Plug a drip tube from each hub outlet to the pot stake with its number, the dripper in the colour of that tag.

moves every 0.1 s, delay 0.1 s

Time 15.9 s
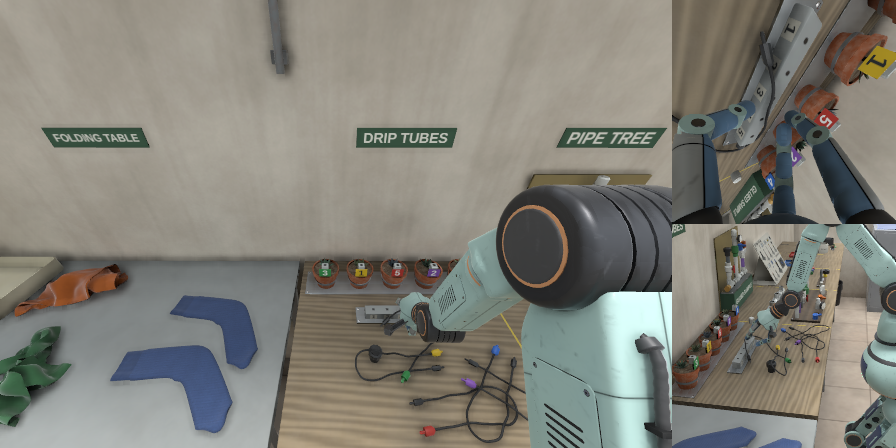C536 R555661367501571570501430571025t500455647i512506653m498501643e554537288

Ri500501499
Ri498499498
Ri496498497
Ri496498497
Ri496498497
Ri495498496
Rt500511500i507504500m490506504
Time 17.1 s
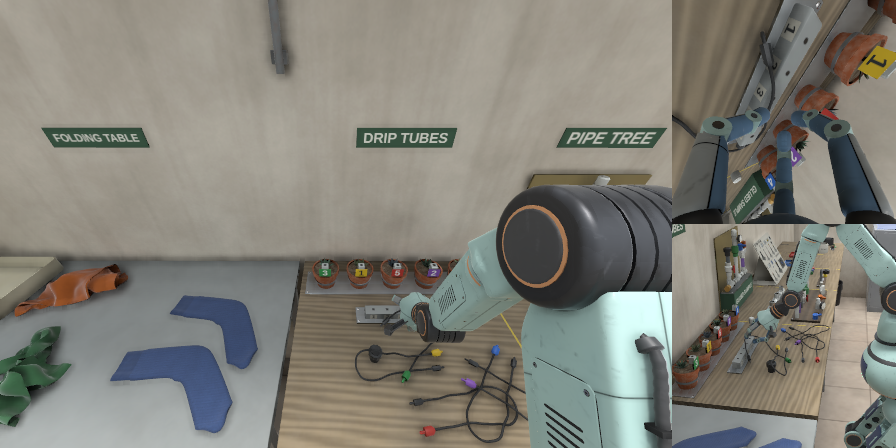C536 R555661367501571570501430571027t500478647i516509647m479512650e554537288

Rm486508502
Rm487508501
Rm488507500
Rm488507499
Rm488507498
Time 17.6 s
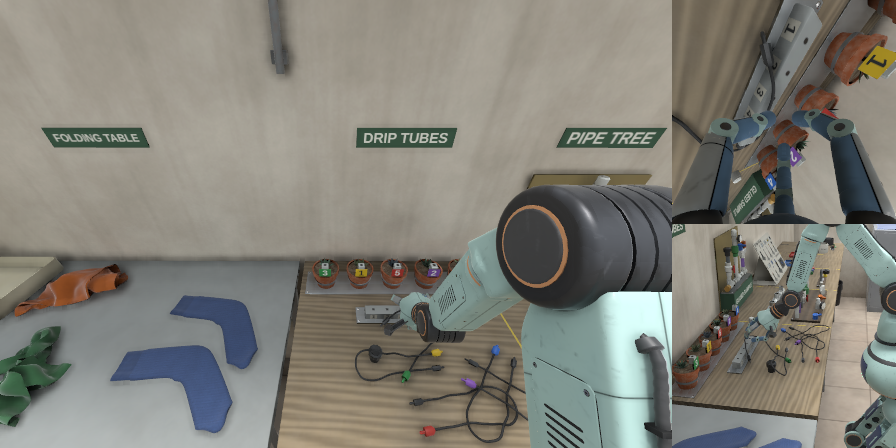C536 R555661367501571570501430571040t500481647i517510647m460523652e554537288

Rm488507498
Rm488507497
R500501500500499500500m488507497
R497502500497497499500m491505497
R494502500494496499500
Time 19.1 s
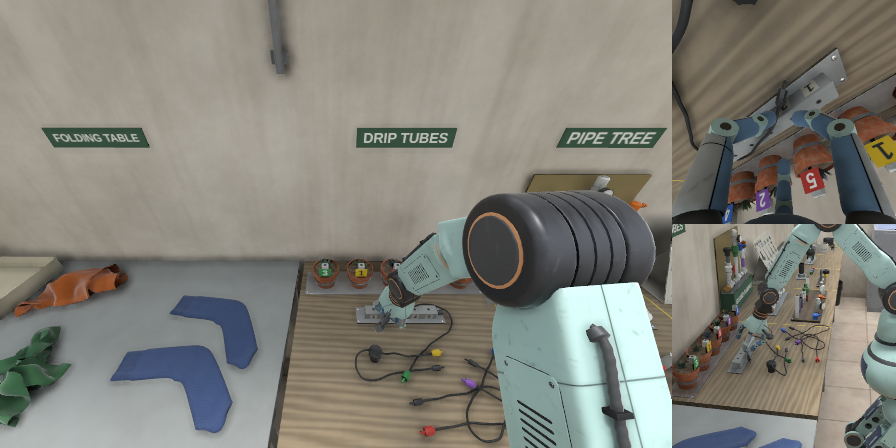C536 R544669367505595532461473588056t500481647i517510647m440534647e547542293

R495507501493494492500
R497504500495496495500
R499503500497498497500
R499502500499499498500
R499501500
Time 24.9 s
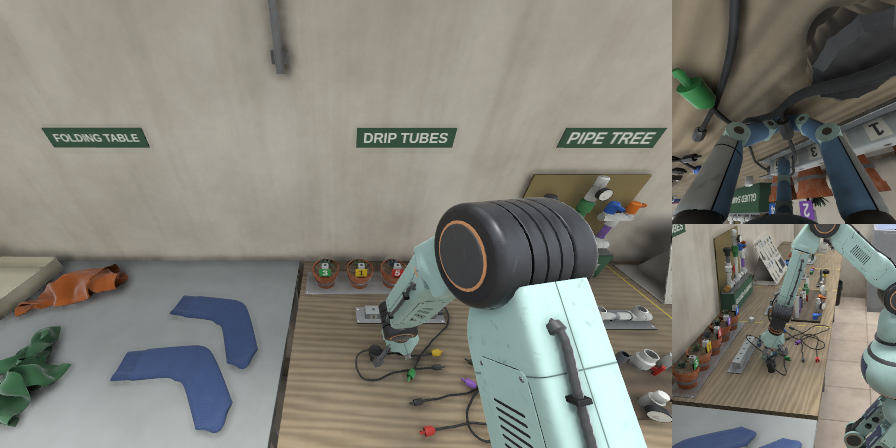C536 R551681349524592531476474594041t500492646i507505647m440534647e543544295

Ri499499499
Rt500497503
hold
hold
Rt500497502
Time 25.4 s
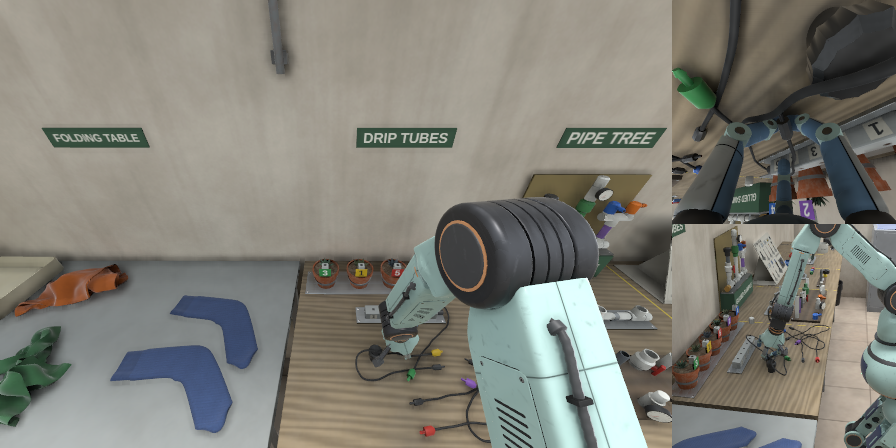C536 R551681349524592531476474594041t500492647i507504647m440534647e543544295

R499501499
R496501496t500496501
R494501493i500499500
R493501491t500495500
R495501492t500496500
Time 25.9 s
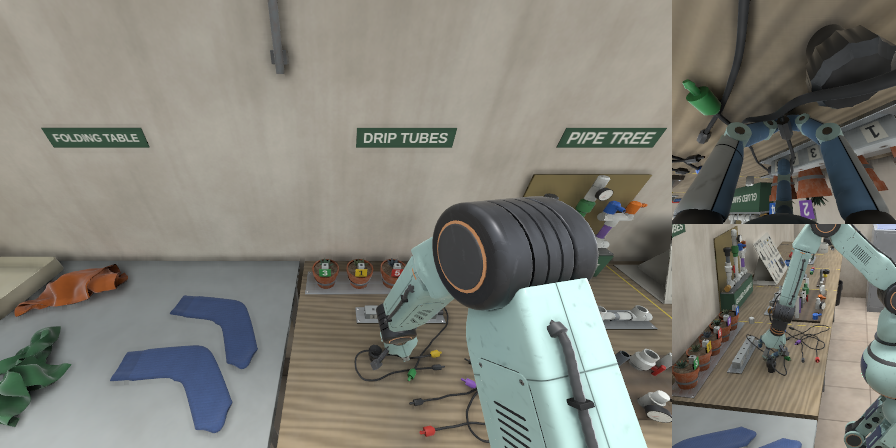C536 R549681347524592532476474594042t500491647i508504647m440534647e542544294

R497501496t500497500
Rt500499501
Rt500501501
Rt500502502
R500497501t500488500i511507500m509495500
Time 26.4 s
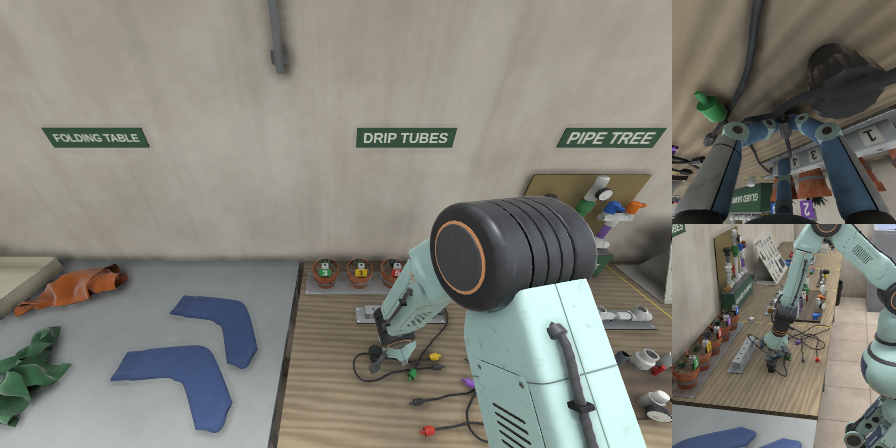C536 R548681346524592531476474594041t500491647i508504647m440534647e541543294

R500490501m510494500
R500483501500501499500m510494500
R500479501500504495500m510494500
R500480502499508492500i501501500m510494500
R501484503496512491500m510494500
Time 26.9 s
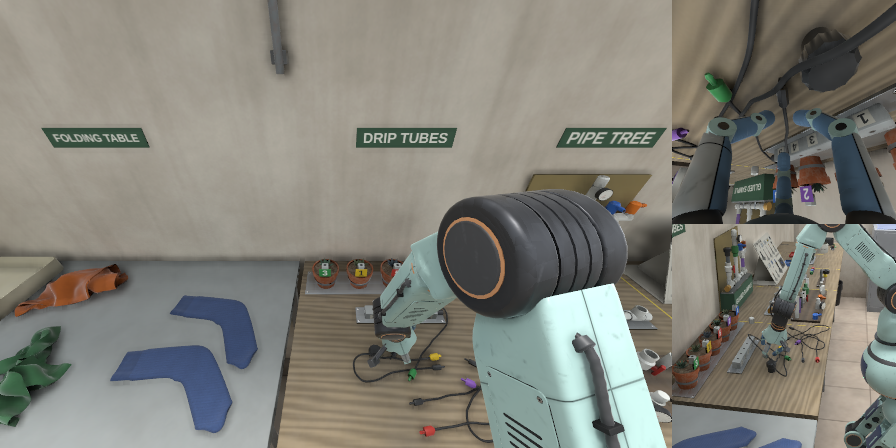C536 R548673346530591530479476595048t500479646i518511647m454526647e541540290

R502488504495515491500m510494500
R503491505494516493500m511494500
R504492506493517495500m511494500
R505493506492517497500m511494500
R505494506492517499500m511494500
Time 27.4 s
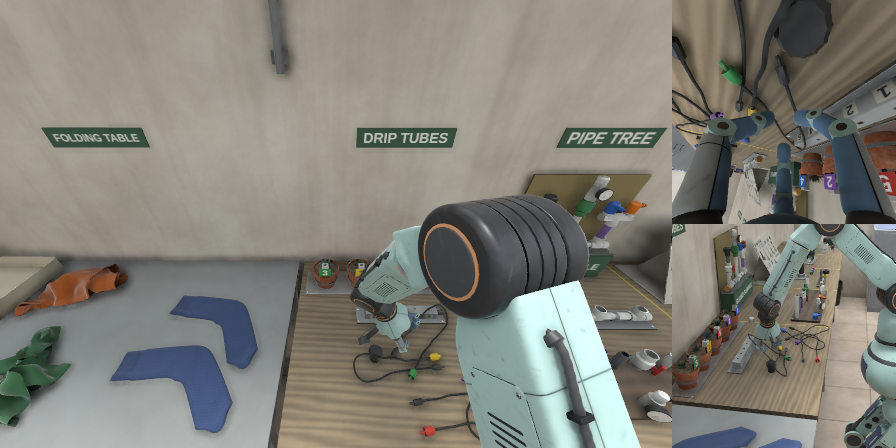C536 R550667347546588509504488599036t500479646i518511647m469518647e537542292

R505494507492517501500m511494500
R506495507492517503500t500509497i489493495m510494496
R506497507491517505500t500500501i500500499m503498500
R507499507491516506500t500498501i502501501m501499501
R507501506491515507500
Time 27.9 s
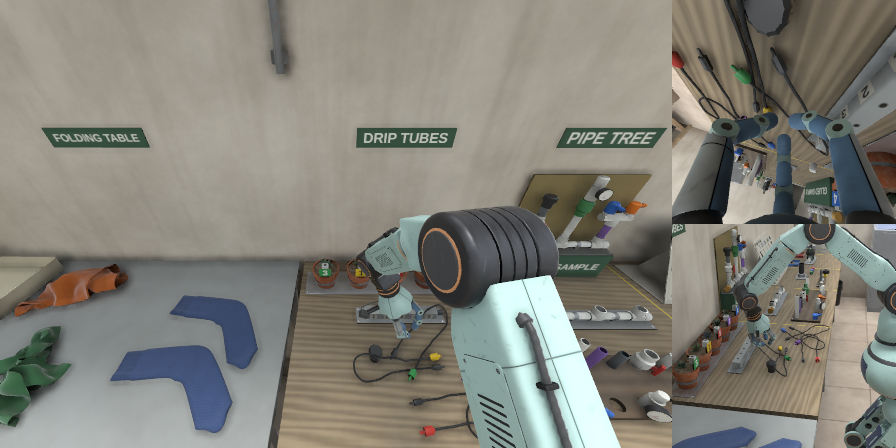C536 R553665350538590477538507592023t500481646i516509645m481511646e542551300

R506502506492514508500m501500500
R506503506492513510500
R507504506491513511500
R507505505491512512500
R506505504492511512500
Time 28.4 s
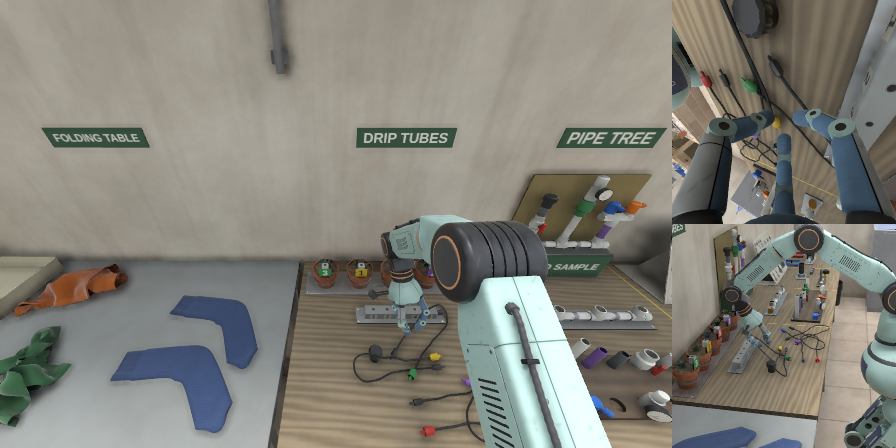C536 R556666353512589456556530577026t500479647i518510647m482511646e550562308

R505505503492511513500
R504506503492510514500
R505506504493509515500
R505506504493509516500
R505506503494509516500
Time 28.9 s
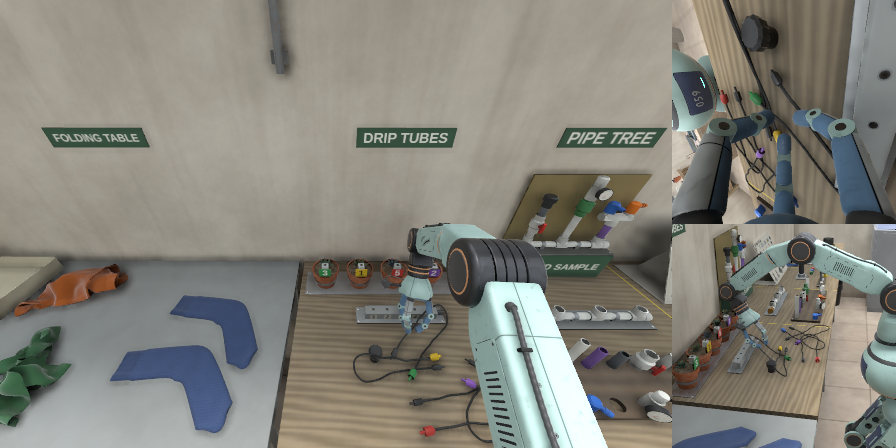C536 R557669354480581444557556561026t500479647i518510647m482511646e561575315

R505506503495508516500
R505506503495507517500
R504506502496506516500
R503504501497505512500
R502502501499503507500
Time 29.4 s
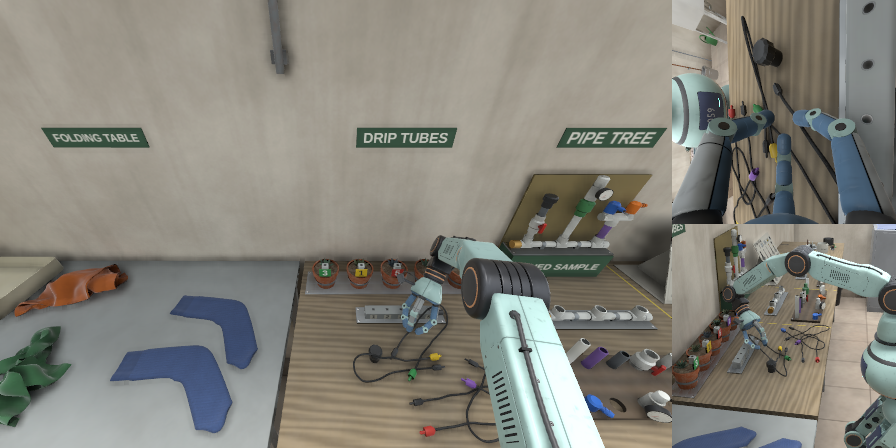C536 R559671356452567443545575549026t500479647i518510647m482511646e571588317

R501502500500501504500
R500501500
hold
hold
hold
R496501497502501498500t500503499i496498498m503498499
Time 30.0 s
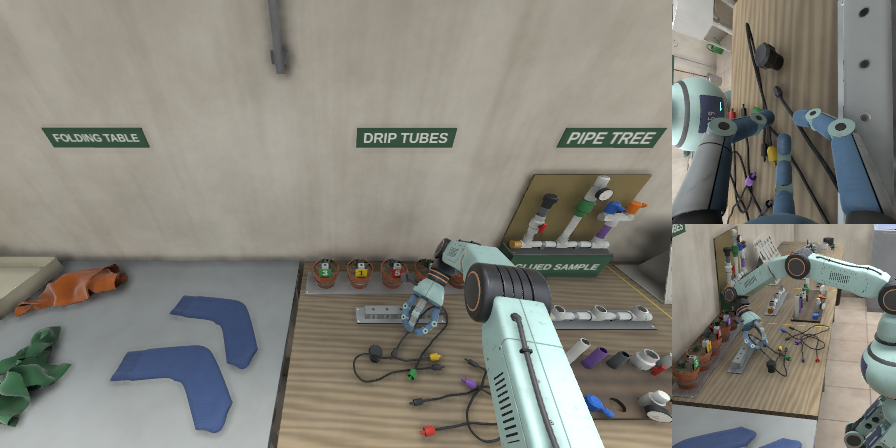C536 R559672356449565443542576549026t500479647i518510647m482511646e573589317

R491501492505501495500t500511495i486492493m513492494
R486501487509500492500t500505498i494496497m505497498
R483502484511500490500t500511495i486492492m514492492
R481503482512500488500t500499501i501500501m500500501
R482504482512500489500t500506498i493496497m508495497
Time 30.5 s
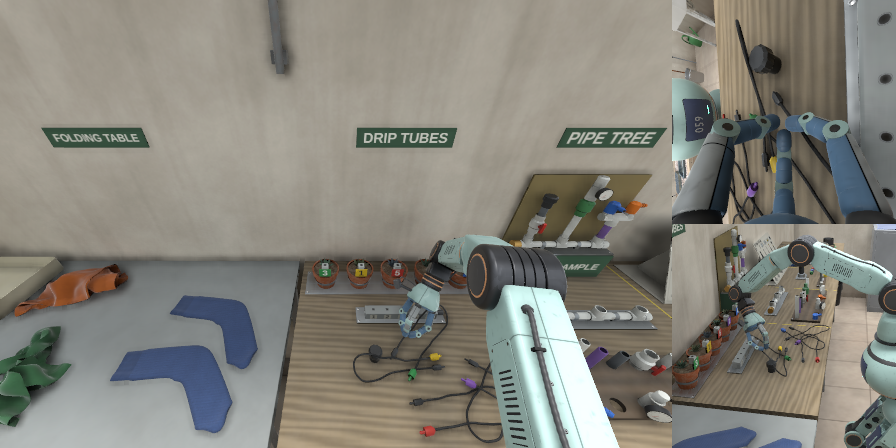C536 R552673350458578454552563558001t500489642i506503641m493504641e565568311

R487507487508500492500t500493504i509506505m492505505
R493511493504500496500
R497511498t500493503
R499508499
Ri502501501
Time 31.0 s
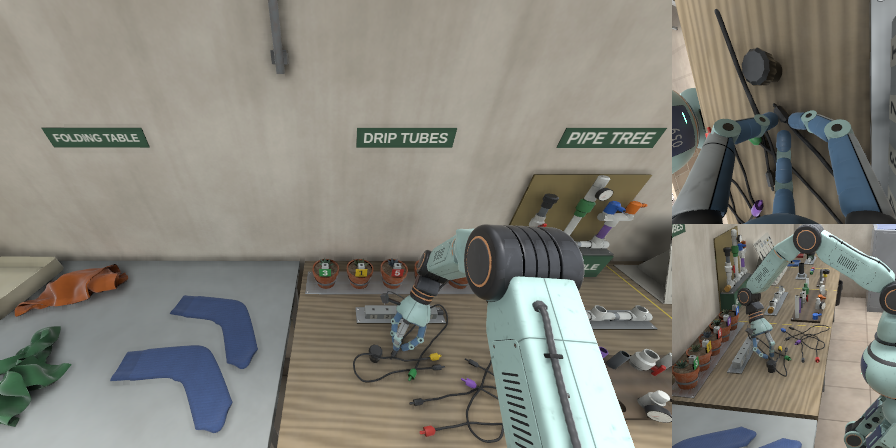C536 R547678346466586462558551564018t500483646i514508646m486508646e561563309

R500501500
R500501500
hold
hold
hold
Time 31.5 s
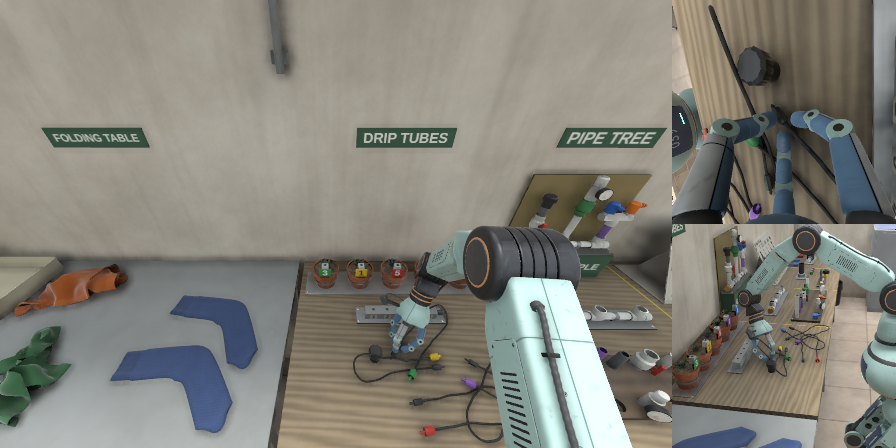C536 R548679346466586462558551564019t500482646i515509646m485509646e561563309

Rt500486500i490494497m510494497
hold
Rt500487500i490494497m510494497
Ri493496498m507496498
hold
hold
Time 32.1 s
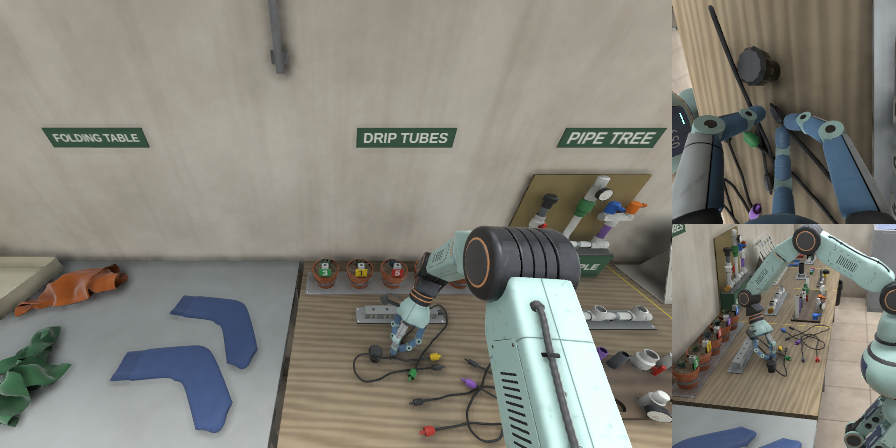C536 R548679346466586462558551564018t500466647i509503645m492502645e561563309

hold
Rm506499497
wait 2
R500489502
R500479503502499499500
R500477503507497497500
R500482501512495495500
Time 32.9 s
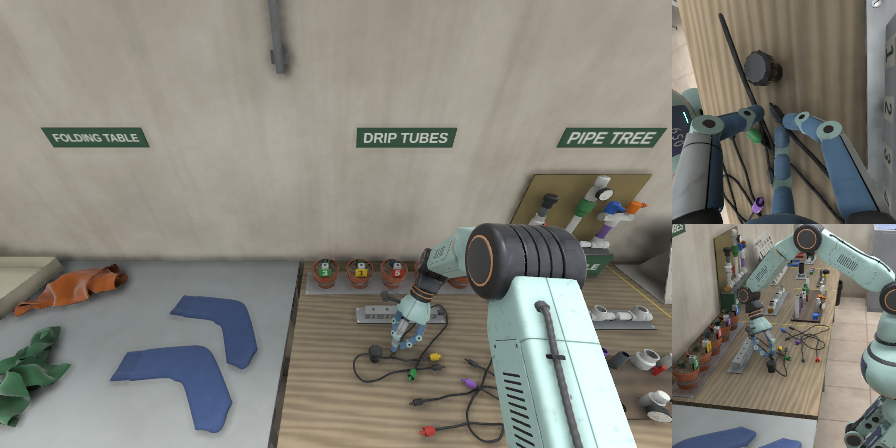C536 R548673346467587464558549566018t500466647i509502646m492502645e560557305

R500484501515493494500
R500485501515493494500
R500486502516493494500
R500487503516493495500
R501487503515492494500
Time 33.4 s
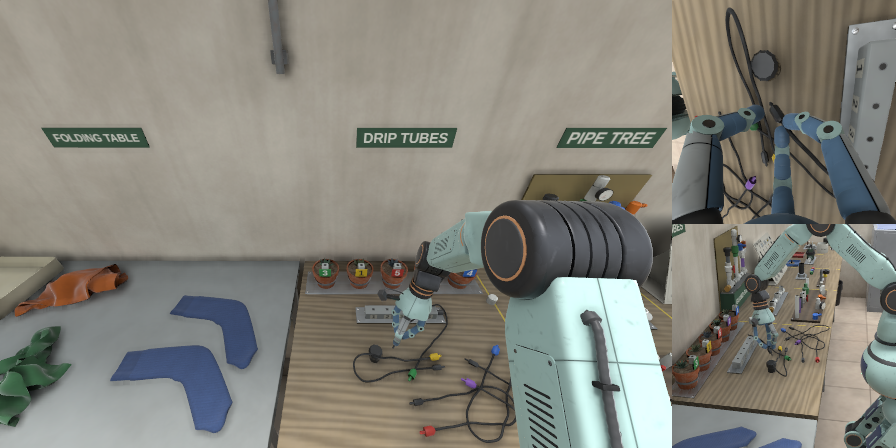C536 R548666348479597484553525581018t500466647i509502646m492502645e557545296

R502487504515492494500
R502488506516492494500
R503490508516492494500
R504491509515493494500
R505492510515493494500
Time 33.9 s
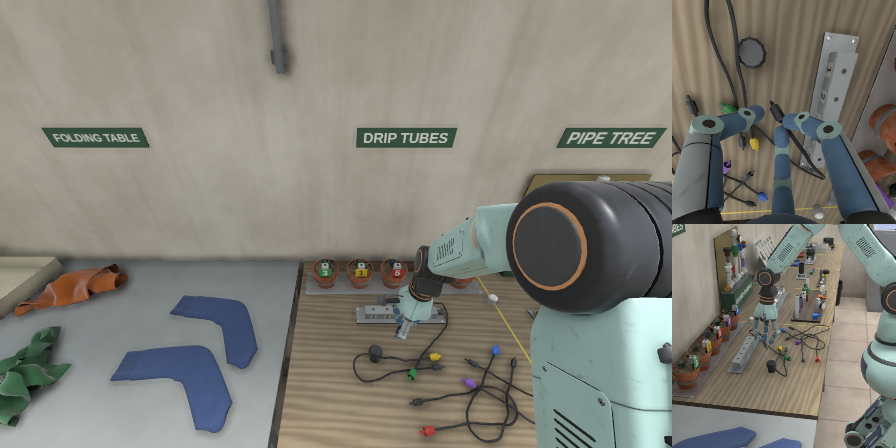C536 R549660352490599511541494591018t500466647i509502646m492502645e554534285

R505494511516492494500
R505495512515492494500
R506496513515492494500
R506497513515492494500
R507499513515492493500
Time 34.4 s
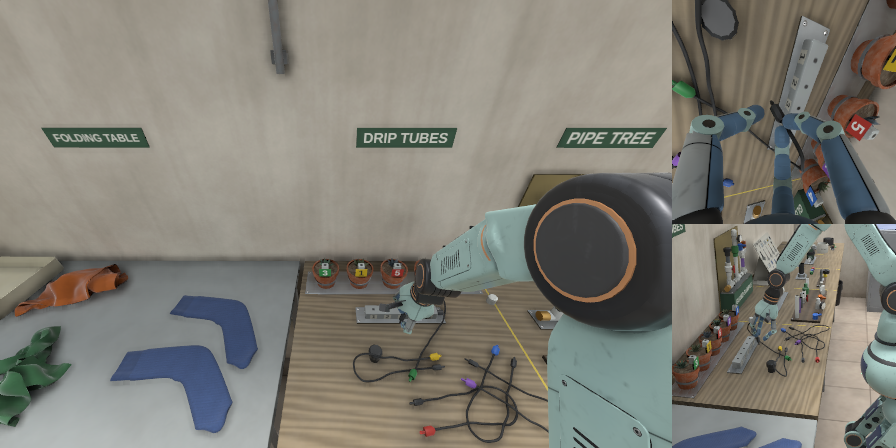C536 R553656359498591540524461589018t500466647i509502646m492502645e554531280

R506502514515492493500
R506508514515492493500
R505512512514492493500
R503512508509494495500
R501511505505496497500
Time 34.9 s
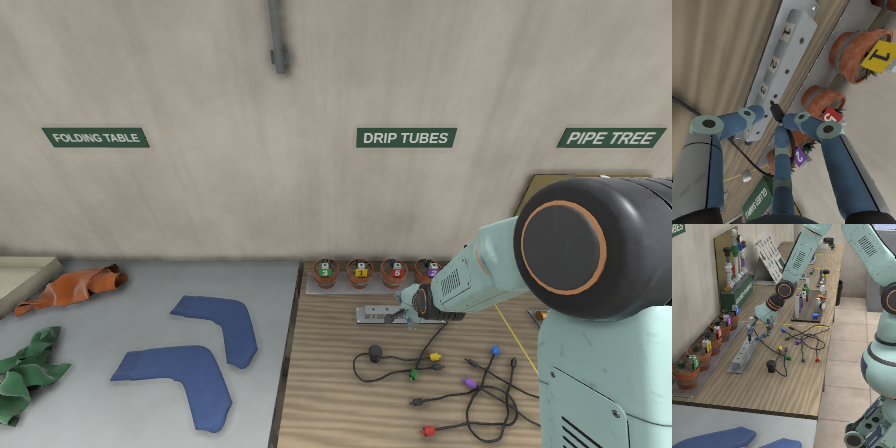C536 R556659367501578563504437578018t500466647i509502646m492502645e554535285

R500507503
R500503501
hold
hold
hold
R500502505497500500500
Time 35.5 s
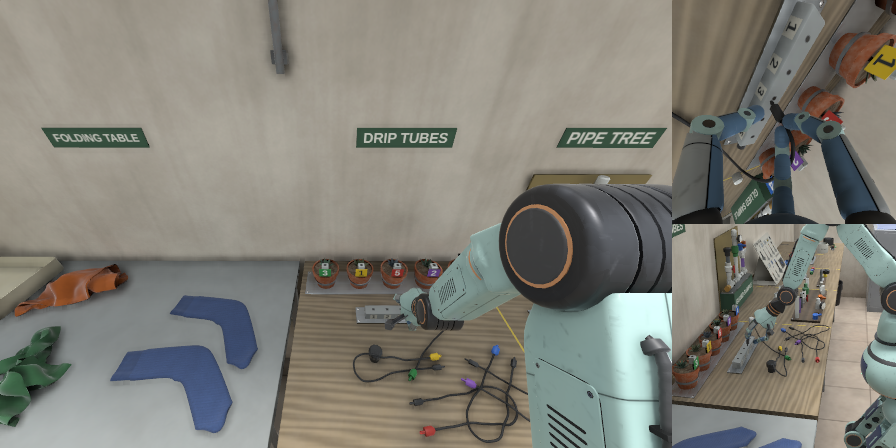C536 R556661368501576565501435576018t500466647i509502646m492502645e554537287

R500503510495500500500
R500503511493500500500
R500502510494500500500
R500503507496500500500
R501504503
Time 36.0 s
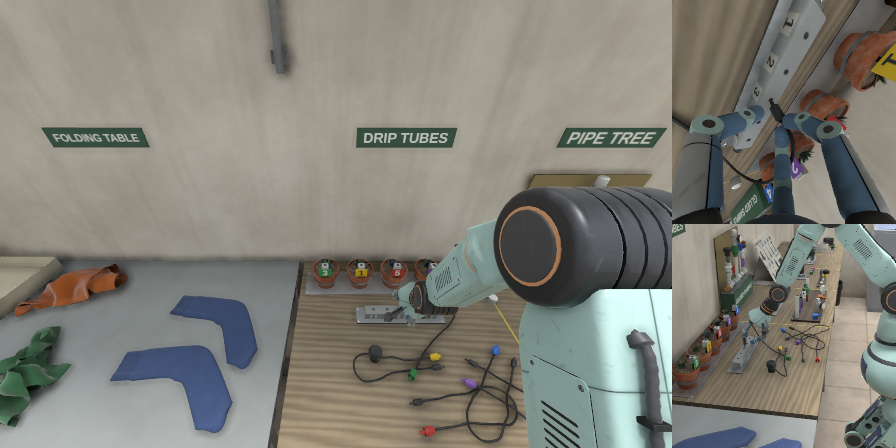C536 R556663373501582558502442582018t500466647i509502646m492502645e554539290

R501504502
R501503502
R501503501
R500503500
R499503499
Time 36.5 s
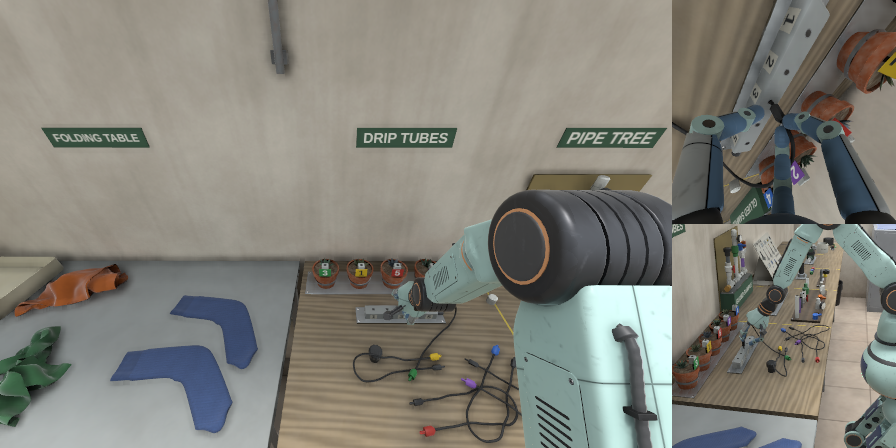C536 R556665374501582557502443582018t500466647i509502645m492502645e554540291

R499503499
R498503500
hold
hold
hold
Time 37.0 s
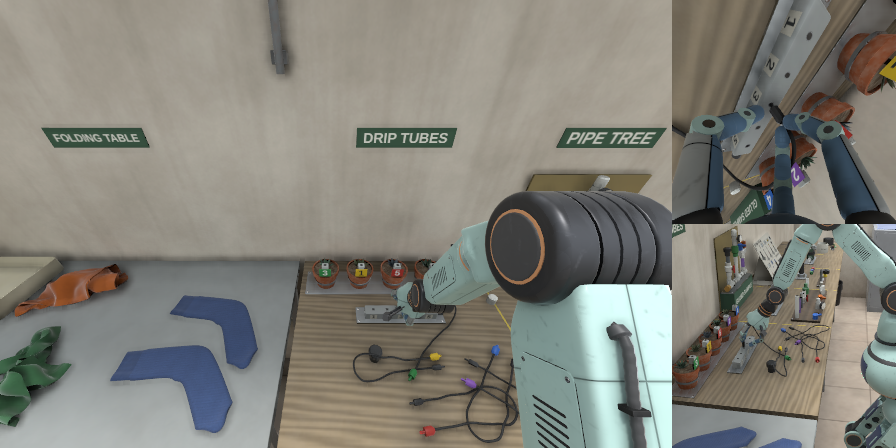C536 R556666374501582557502443582018t500466647i508503645m492502645e554540292

R499502500493500500500
R499502501487499500500
R499502502484499500500
R500502502484500500500
R500502502484500500500
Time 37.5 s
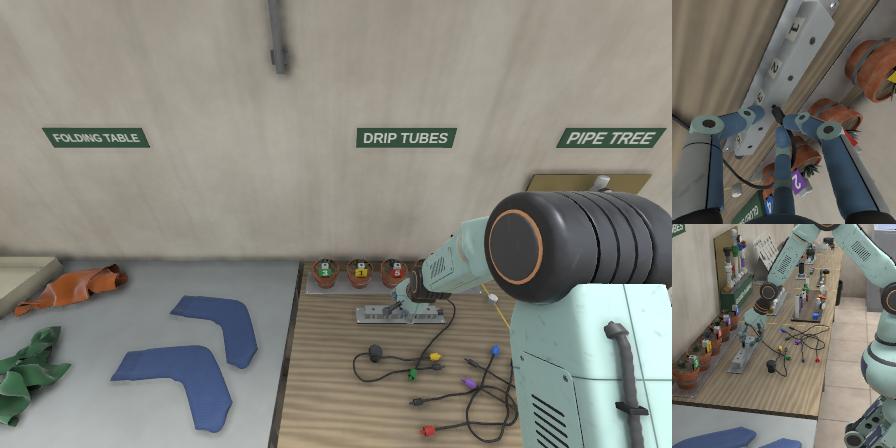C536 R555666374501591542501458591018t500466647i508503645m492503645e554542293

R500502502484500500500
R500502501483500500500
R500503501484501500500
R500508502490501500500
R499512502
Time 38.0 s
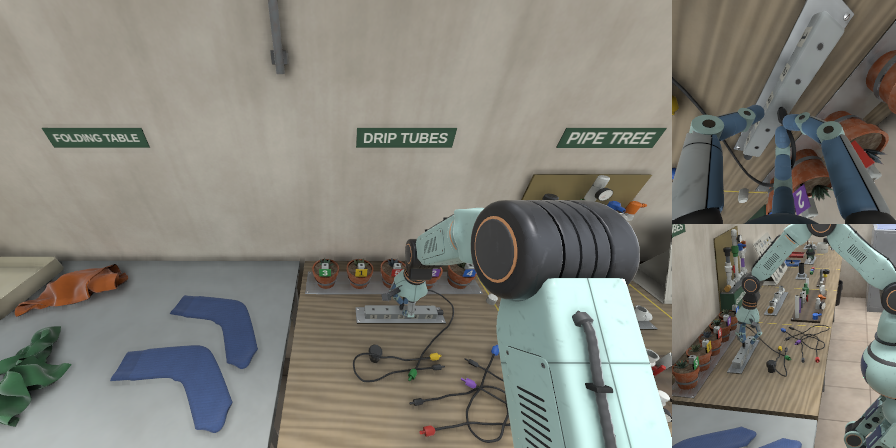C536 R555666374501599516502484599017t500466647i508503645m492502645e554548299

R498511499i493498497
R498511497i488498495m507499498
R499511495i484497493m512499496
R500511495i480497491m517498494
R502510495i479497490m519499494
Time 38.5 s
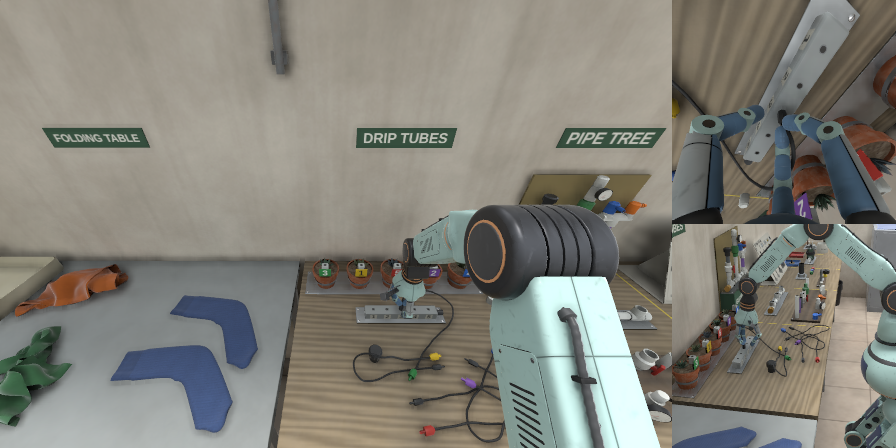C536 R555668374501599515502485599017t500466647i507503645m492503645e554548299

R503511496i478496488m520498492
R503513499i477494485m521497489
R503514501
R501515501
R500515500
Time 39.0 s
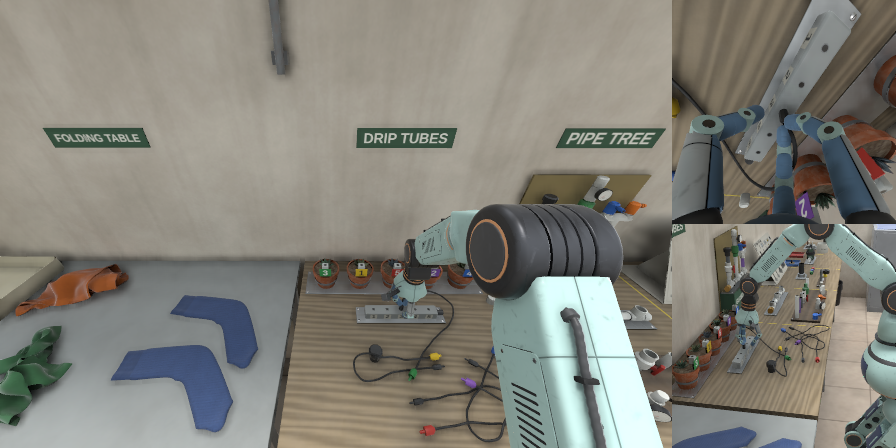C536 R556668374500599516502484599017t500466647i509503645m494503645e554548300

R499516498i491498497m505498497
R500516497i486497494m508498495
R500516496i481496491m511497493
Ri481497492m516496492
Ri481498493m518496492
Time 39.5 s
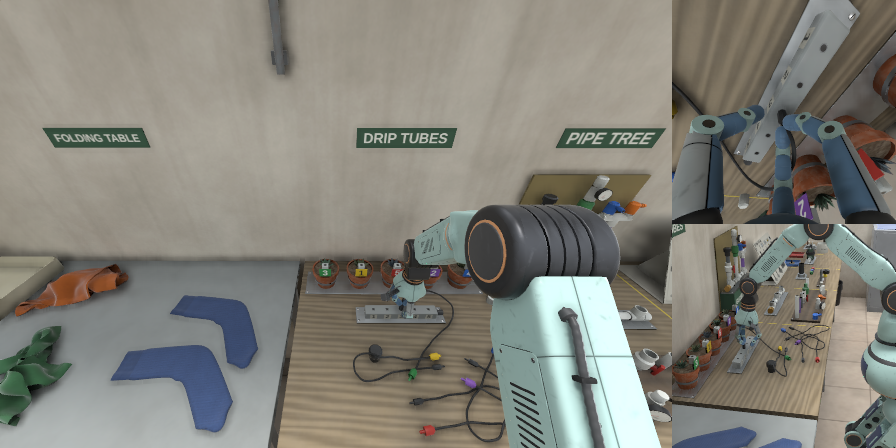C536 R555668374500599516502484599018t500466647i508503644m492503644e554548300

Ri481499493m518497493
R501514497t500505500i501502502m499503502
R501507498i503502502m496503502
R501500500t500505500
R501498502t500505500
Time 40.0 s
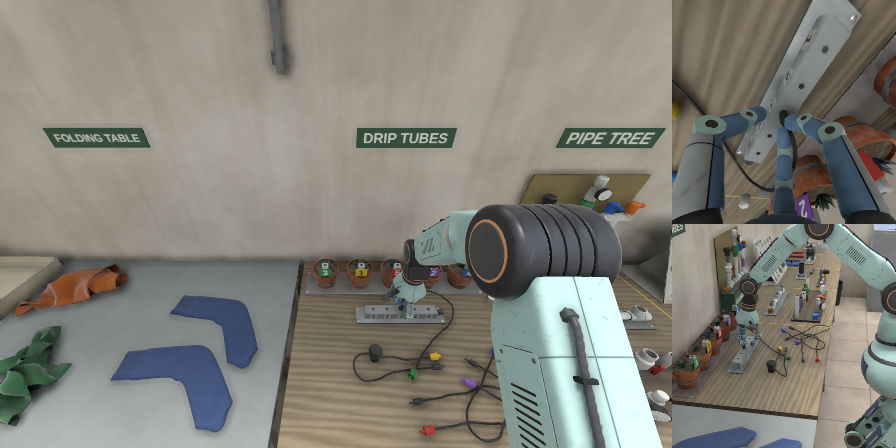C536 R555668373500599515502485599019t500470647i510506646m490505646e554548299

Rt500505500
R500500502t500505500
R500500503t500505500
Rt500505500
R500500502t500505500
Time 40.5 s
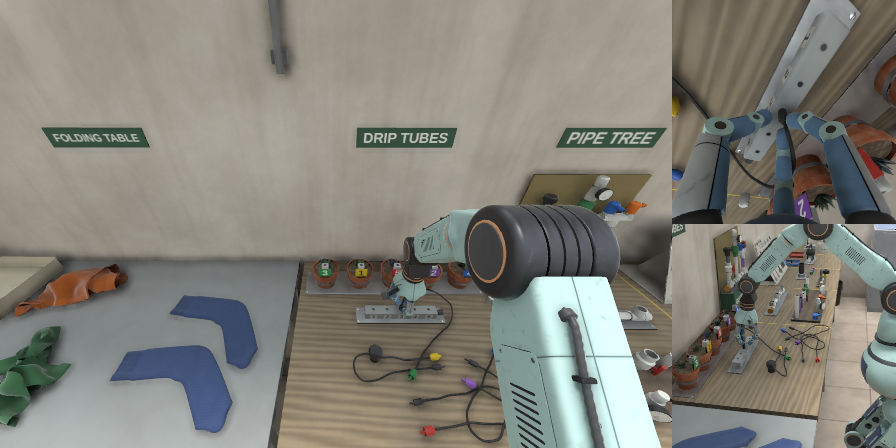C536 R555668374501599514502486599015t500477647i511506647m489506646e554549299

Rt500505500
Rt500505500
Rt500505500
Rt500505500
Rt500505500
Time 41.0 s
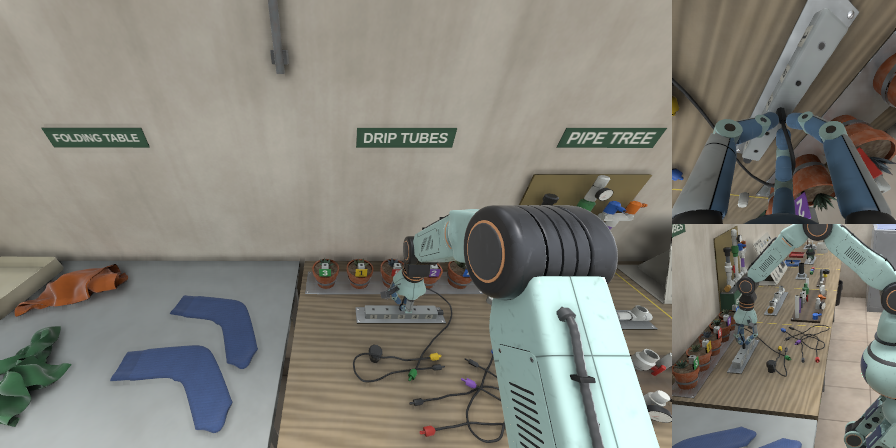C536 R555668374501599514502486599010t500486647i511506647m489506646e554549300

Rt500505500
Rt500505500
Rt500503499i496498498m503499499
R500502502t500506497i491495496m508496497
R499503503i491495496
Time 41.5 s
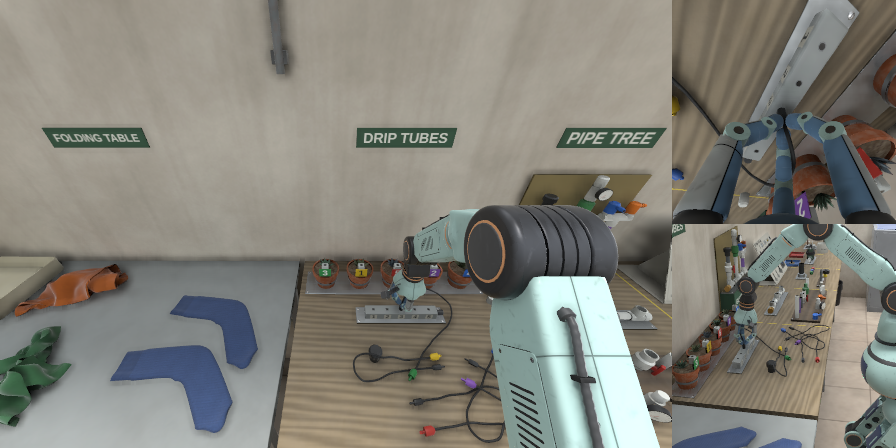C536 R555668375501599514502486599004t500490647i509504646m491504645e554549300

R499504501t500506497
R498505499
R499506498
R500507496
R501508496
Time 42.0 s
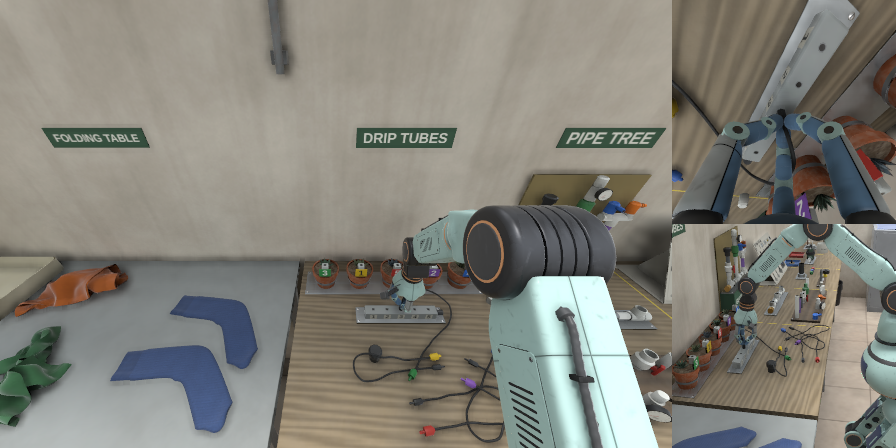C536 R555668374501599515502485599003t500490647i509504646m492504645e554549300

R502508498
R503509499
R502510501
R501510501
R500511501
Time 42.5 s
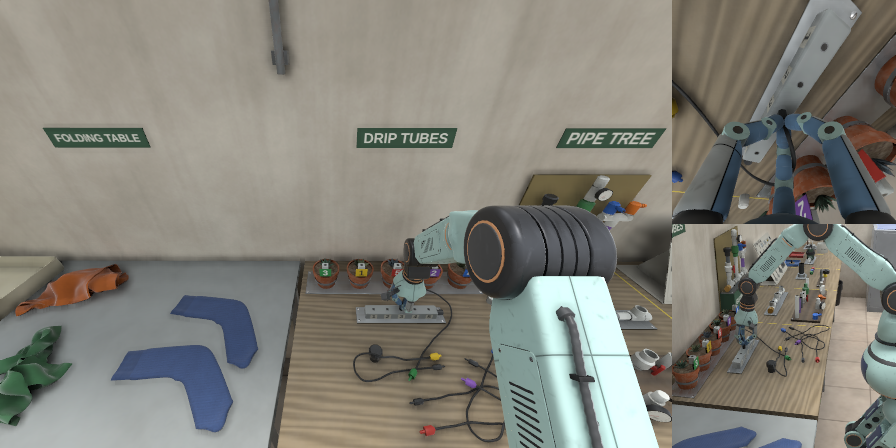C536 R556668375500599515502485599003t500491647i509505646m492504645e554549301

R500512500
R500512499
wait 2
R500511500t500504498i494497497m504498498
R500510500t500499499i499500499m499500500
R500509500t500493500i505503500m494503501
R500507500t500491501i507504502m492504502
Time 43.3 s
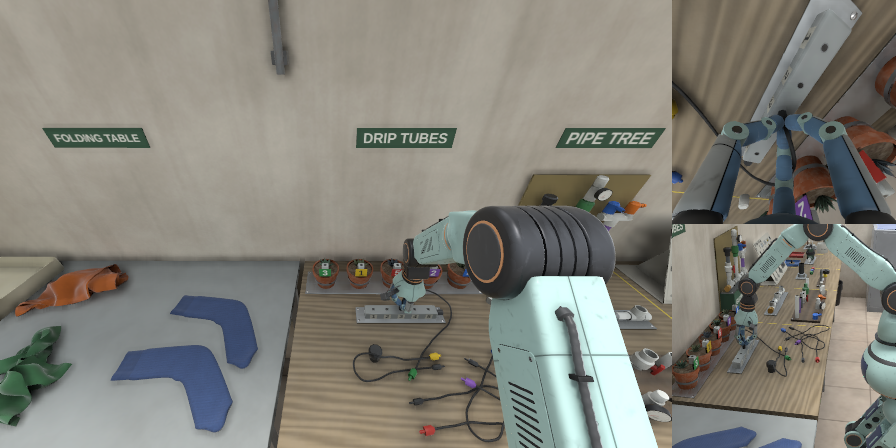C536 R555669374500599515502485599004t500491645i509505645m492505645e554549301

R500504500t500490502i507504502m493504502
R500499500t500495501i505502502m494504502
R500497500t500499500i502501500m496503501
R500495500500499500500t500501500
R500488500500498499500i499500500
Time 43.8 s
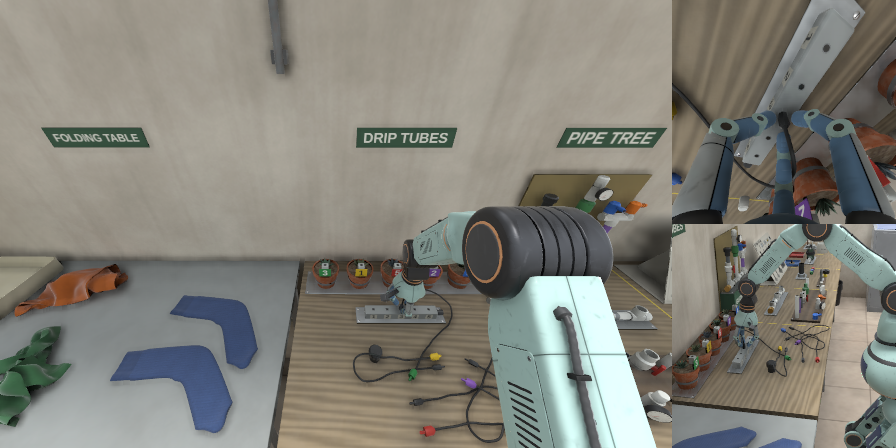C536 R555669374501599514502486599022t500481647i516510647m483510647e554549300

R500481499500495498500
R500478496499490495500m500501500
R500478493498487492500m501501500
R500479490497485491500
R500481487497485490500m501500500
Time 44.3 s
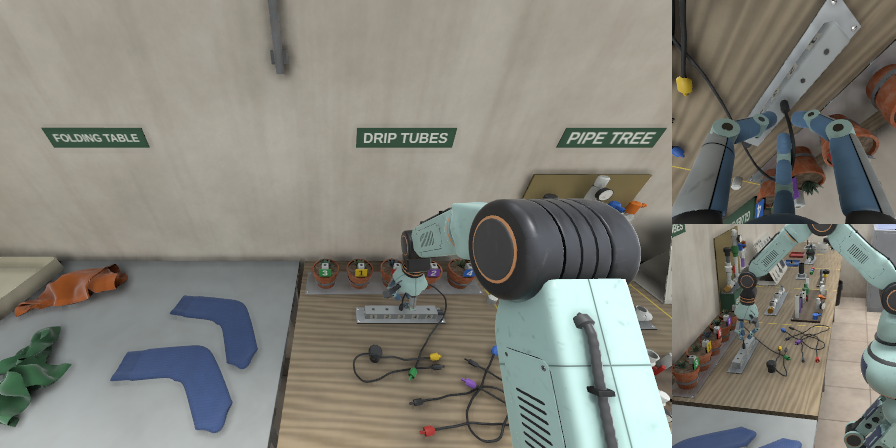C536 R555659372507599513485488598022t500482647i516510647m483510647e552543294

R500485484496485490500m501499500
R500490481495485490500
R500493481494486491500m501499500
R500495480493486491500
R500498479492486491500
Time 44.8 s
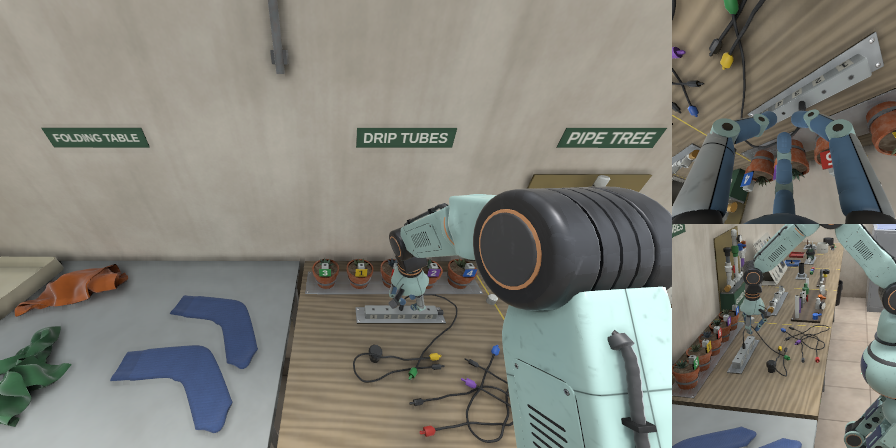C536 R556652362521597509457501590021t500482647i516509647m484510647e549537288

R500499480493487491500
R500500480493487490500
R500501480492486490500
R500503481491486491500
R500505482492487491500
